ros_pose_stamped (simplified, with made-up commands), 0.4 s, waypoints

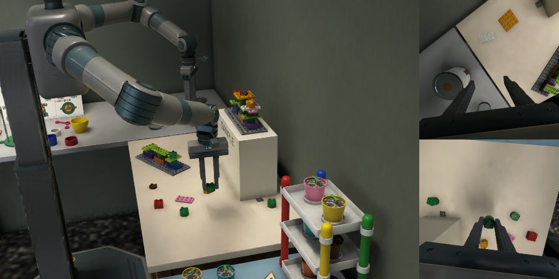R 472 -428 101, 1 -1 -100, -99 14 -1, 30. L 579 247 178, 0 0 -100, -48 -88 0, 80. Base. Camera 109 -1808 911, 24 88 -41, 96 -28 -5
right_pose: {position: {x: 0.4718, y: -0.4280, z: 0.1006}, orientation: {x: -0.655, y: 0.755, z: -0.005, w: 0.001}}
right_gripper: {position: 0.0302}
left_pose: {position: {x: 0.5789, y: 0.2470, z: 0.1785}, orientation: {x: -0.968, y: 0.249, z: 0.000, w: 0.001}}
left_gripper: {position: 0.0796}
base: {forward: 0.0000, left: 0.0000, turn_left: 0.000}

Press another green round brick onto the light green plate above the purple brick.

right_pose: {position: {x: 0.4228, y: -0.2653, z: 0.1136}, orientation: {x: -0.731, y: 0.682, z: 0.000, w: -0.001}}
right_gripper: {position: 0.0000}
left_pose: {position: {x: 0.5796, y: 0.2476, z: 0.1777}, orientation: {x: -0.968, y: 0.249, z: 0.000, w: 0.001}}
base: {forward: 0.0001, left: -0.0001, turn_left: 0.000}
